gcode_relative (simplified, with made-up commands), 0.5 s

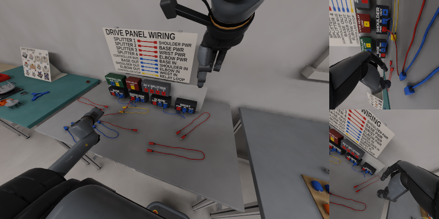R 436 28 443, 0 0 -100, 100 0 0, 16, tips 17 24 124, 26 69 125, 6 44 75, -13 40 67. L 424 618 68, 22 75 -63, -97 11 -20, 15, tips 17 -25 124, 25 -68 125, 6 -44 75, -13 -40 67. Base. Head 20 44. Camera 127 29 598, 67 25 -70, 35 -94 0

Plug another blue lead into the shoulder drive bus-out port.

T1 G91 G1 X0.0 Y0.0 Z0.0 A0.0 B0.0 C0.0 S16.1
T2 G91 G1 X-5.6 Y1.3 Z-39.2 A0.0 B0.0 C0.6 S12.2
T2 M100 (thumb) -0.5 1.7 0.5
T2 M100 (middle) 0.0 0.5 0.0
